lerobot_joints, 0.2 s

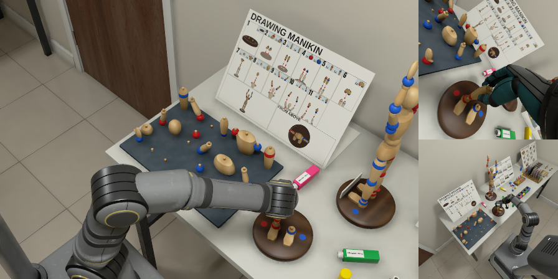R joints 62 12 30 108 36 45 -80, 457 -160 918, 2 -1 -100, 92 39 1, 17, tips 13 25 105, 20 54 105, 5 55 105. Torso joints 451. Base. Camera -96 -493 1885, 46 47 -76, 71 -70 -1
{"j1.pos": 62.0, "j2.pos": 11.6, "j3.pos": 29.6, "j4.pos": 108.3, "j5.pos": 36.4, "j6.pos": 45.0, "j7.pos": -79.8, "grip.pos": 21, "thumb_x.pos": 12.8, "thumb_y.pos": 24.8, "thumb_z.pos": 104.5, "index_x.pos": 19.9, "index_y.pos": 54.2, "index_z.pos": 105.2, "middle_x.pos": 5.3, "middle_y.pos": 55.2, "middle_z.pos": 105.0, "t1.pos": 451.4, "forward.pos": 0.0, "left.pos": 0.0, "turn_left.pos": 0.0}

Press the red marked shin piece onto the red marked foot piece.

{"j1.pos": 62.3, "j2.pos": 11.9, "j3.pos": 29.7, "j4.pos": 109.3, "j5.pos": 37.2, "j6.pos": 44.1, "j7.pos": -81.1, "grip.pos": 3, "thumb_x.pos": 13.8, "thumb_y.pos": 33.9, "thumb_z.pos": 102.2, "index_x.pos": 19.0, "index_y.pos": 49.0, "index_z.pos": 104.2, "middle_x.pos": 5.2, "middle_y.pos": 51.1, "middle_z.pos": 103.7, "t1.pos": 451.4, "forward.pos": 0.2, "left.pos": 0.0, "turn_left.pos": 0.0}
